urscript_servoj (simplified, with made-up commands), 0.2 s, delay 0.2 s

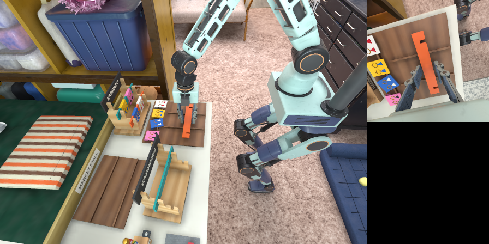R joints 7 34 33 107 -25 46 -52, 483 148 30, 1 0 -100, -100 0 -1, 39. Torso joints 273. Base. Camera 406 665 642, 12 -62 -77, -99 -10 -7
servoj([0.1306, 0.5959, 0.5699, 1.8632, -0.4358, 0.8016, -0.9043])
rq_move(182)
set_torso([0.273])
set_base([0.000, 0.000, 0.0000])

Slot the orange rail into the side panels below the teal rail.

rq_move(219)
